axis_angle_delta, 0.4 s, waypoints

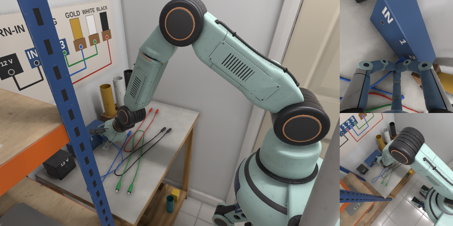R 613 63 39, 65 -4 -76, 33 -89 32, 1, tips 0 -9 134, 5 3 131, -8 6 133. Base. Camera 92 530 627, 35 -74 -57, -91 -42 0

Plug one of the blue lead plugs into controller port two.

position: 1.3 0.0 0.1; rotation: -0.17 -0.98 0.09 0.3; gripper: 0.0; thumb: 0.0 1.2 -0.9; index: -1.2 -0.7 -0.9; middle: 1.4 -1.0 -1.3
base: 0.0 0.0 0.0
